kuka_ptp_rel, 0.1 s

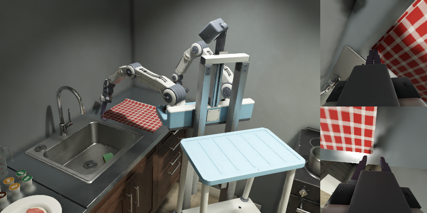R joints -29 48 103 0 29 -16, 666 27 967, 0 0 -100, 72 -70 0, 40. L joints 33 73 56 -21 44 -19, 763 566 931, 0 29 -96, 0 -96 -29, 1. Torso joints 855. Camera -1027 664 1886, 85 -26 -45, -28 -96 3

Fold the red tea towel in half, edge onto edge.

R: PTP_REL {A1 -0.02, A2 0.03, A3 -0.05, A4 -0.01, A5 0.03, A6 0.03}
L: PTP_REL {A1 0.13, A2 0.14, A3 -0.32, A4 0.03, A5 0.04, A6 -0.12}
L: GRIP(16.4)
